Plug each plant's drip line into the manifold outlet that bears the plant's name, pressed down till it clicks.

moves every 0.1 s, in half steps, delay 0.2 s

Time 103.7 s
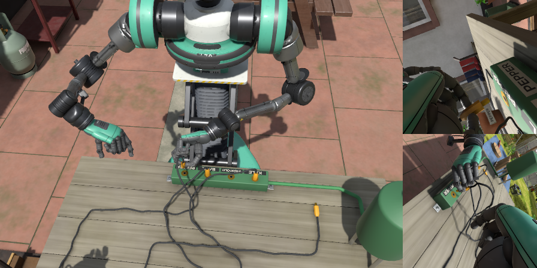C550 R427715407505596471600494499054t515500624i515594625m506544574r490540566l479539560e390702502 L477735405467537413594501465002t521466606i518443608m507455563r490457556l478458551e586727492

Lt499485493i504517489
hold
hold
hold
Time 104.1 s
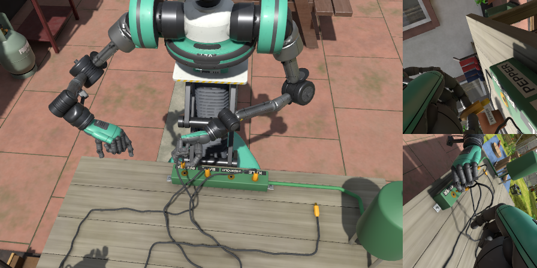C550 R427715407505596471600494499054t515500624i515594625m506544574r490540566l479539560e390702502 L477735406467537413594501465002t520466606i518443608m507455563r490457556l478458551e585727492

hold
L497512502
L495520497
L496526495
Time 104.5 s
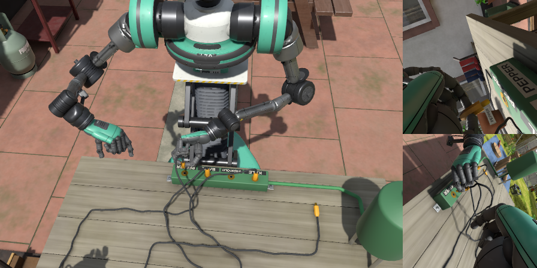C550 R427715407505596471600494499054t515500624i515594625m506544574r490540566l479539560e390702502 L477735406467537413594501465002t519466606i518443608m507455563r490457556l478458551e585727492

L496526498
L495522504500502500500
L495518509
L496512511
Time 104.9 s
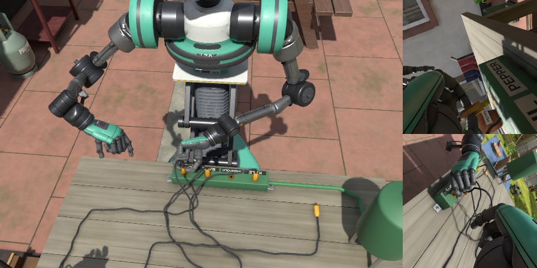C550 R427715407505596471600494499054t515500624i515594625m506544574r490540566l479539560e390702502 L477740403467537413594501465002t519466606i518443608m507455563r490457556l478458551e585726490

L497512512
L497512515
L498512520
L498514520
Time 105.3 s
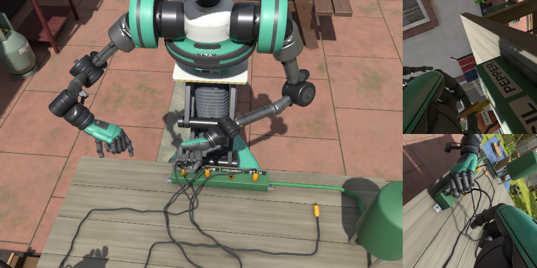C550 R427715407505596471600495499054t515500624i515594625m506544574r490540566l479539560e390702502 L476741403467537413594501465002t519466606i518442608m507455563r490457556l478458551e585726490

L498514520
L498514517
L497516515
L497516512
